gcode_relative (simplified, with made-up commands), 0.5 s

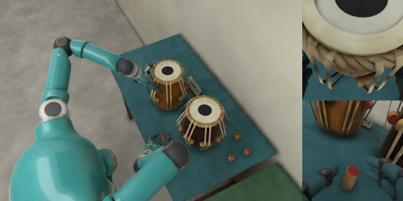R 455 76 823, 76 53 -39, 64 -71 29, 43, tips 0 -31 146, 12 29 147, -12 29 147. L 541 298 969, 55 -2 -83, -3 -100 0, 126, tips 0 75 146, 12 -74 146, -12 -74 147. Base. Camera 204 -412 1919, 23 53 -81, 87 -49 -7

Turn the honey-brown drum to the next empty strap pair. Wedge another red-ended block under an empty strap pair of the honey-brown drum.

T1 G91 G1 X1.5 Y1.7 Z-3.0 A0.0 B0.0 C0.0 S17.4
T1 M100 (thumb) 0.0 12.6 -0.7
T1 M100 (index) 0.0 -9.8 -0.3
T1 M100 (middle) 0.0 -10.8 -0.3
T2 G91 G1 X1.6 Y0.7 Z-2.3 A0.0 B0.0 C0.0 S104.9
T2 M100 (thumb) 0.0 -13.4 -0.9
T2 M100 (index) 0.0 17.1 0.4
T2 M100 (middle) 0.0 16.2 0.6
